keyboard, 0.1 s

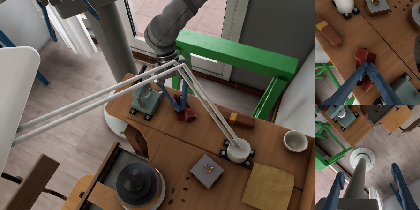R -304 490 553, 0 100 0, -84 0 -54, 124. L -7 713 382, 16 87 -48, -95 1 -30, 0. Camera 731, -10 87 48, 99 11 0

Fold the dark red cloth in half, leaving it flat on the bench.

L> d4 r1 s1
